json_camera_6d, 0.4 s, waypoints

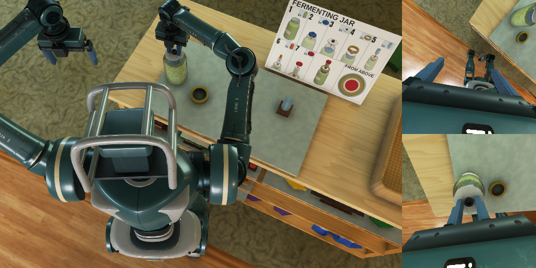R -99 -308 1318, -1 38 92, 95 28 -10, 28. L -369 -214 1036, 0 39 92, 100 2 0, 110. Base. Camera 1292, 0 -39 -92
{"right": {"position": [-0.099, -0.308, 1.318], "rotation": [0.302, -0.880, 0.367, 0.953, 0.284, -0.103], "gripper": 0.028}, "left": {"position": [-0.369, -0.214, 1.036], "rotation": [0.015, -0.923, 0.386, 1.000, 0.016, -0.002], "gripper": 0.110}, "base": [0.000, 0.000, 0.000]}

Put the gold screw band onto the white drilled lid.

{"right": {"position": [-0.073, -0.298, 1.274], "rotation": [0.264, -0.890, 0.372, 0.964, 0.249, -0.089], "gripper": 0.057}, "left": {"position": [-0.369, -0.214, 1.036], "rotation": [0.015, -0.923, 0.386, 1.000, 0.016, -0.002], "gripper": 0.110}, "base": [0.000, 0.000, 0.000]}
